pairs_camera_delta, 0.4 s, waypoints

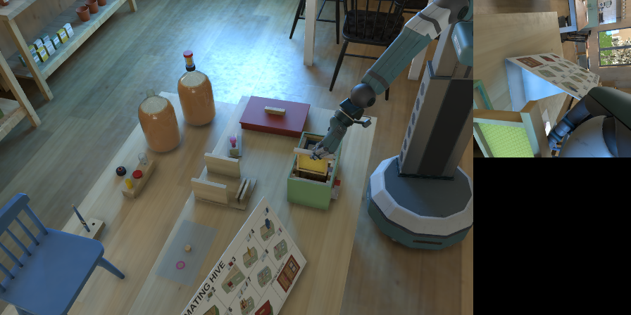R 254 -14 1373, -53 41 74, -32 71 -62, 6, tips 16 31 124, 16 60 125, 6 44 63. Base. Camera 2065, -8 -67 -74

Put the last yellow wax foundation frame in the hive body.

position x=+4 y=+35 z=+37 rotation rx=+0.5 ry=-0.4 rz=-0.4 grip=-6 thumb thumb_x=+1 thumb_y=+13 thumb_z=-4 index index_x=+2 index_y=-12 index_z=-4 middle middle_x=+0 middle_y=+0 middle_z=+0
